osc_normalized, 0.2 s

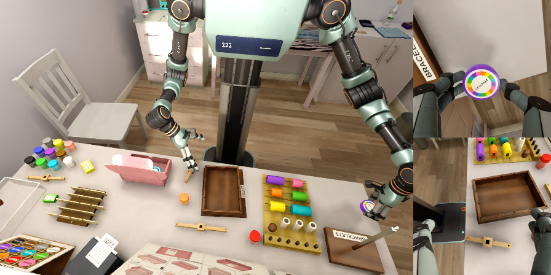R 351 -136 137, 0 64 -77, 100 -1 0, 126, tips 0 -85 139, 12 84 140, -12 84 141. L 439 552 69, 0 0 -100, -93 38 0, 53, tips 0 35 145, 12 -35 146, -12 -35 146. Base. Camera 862 -22 817, -66 -11 -74, -17 99 1

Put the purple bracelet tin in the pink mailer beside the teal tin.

[0.000, 0.000, 0.000, 0.000, 0.000, 0.000, -1.00, 0.000, 0.000, 0.000, 0.000, 0.000, 0.000, 0.000, 0.000, 0.000, -0.014, -0.161, 0.099, -0.001, 0.002, 0.014, 0.40, 0.000, 0.000, 0.000, 0.000, 0.000, 0.000, 0.000, 0.000, 0.000, 0.000, 0.000, 0.000]
